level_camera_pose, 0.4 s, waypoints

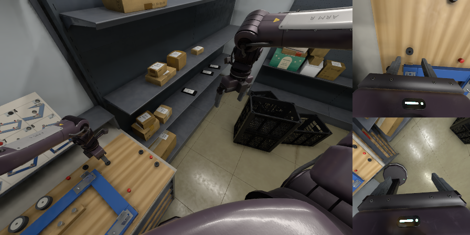R 232 377 442, 0 100 0, 94 0 34, 110. L -410 687 326, 0 100 -1, 81 -1 -59, 56. Base. Camera 791, 0 74 67, 100 0 0
R558594361500600500594500534110 L398672332500600499581499441056 B500500500

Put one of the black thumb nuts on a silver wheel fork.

R558594360 L397681333500600500581500442056
